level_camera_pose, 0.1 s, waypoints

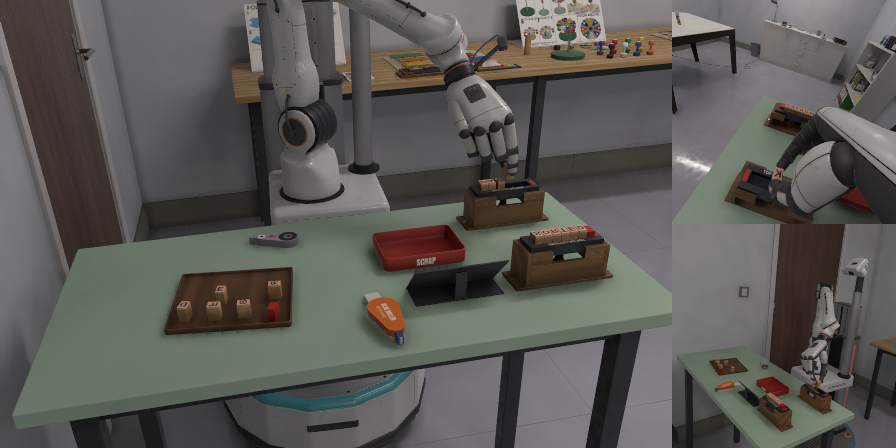R 332 480 1205, 34 94 3, 11 -1 -99, 7, tips 22 45 176, 22 83 178, 9 64 89, -14 61 80, -31 60 73. Camera 610, -2 45 89, 100 5 0
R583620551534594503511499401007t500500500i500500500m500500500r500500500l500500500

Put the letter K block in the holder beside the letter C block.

R583622551534594503511499401000t501514496i502486495r499500499l501499501
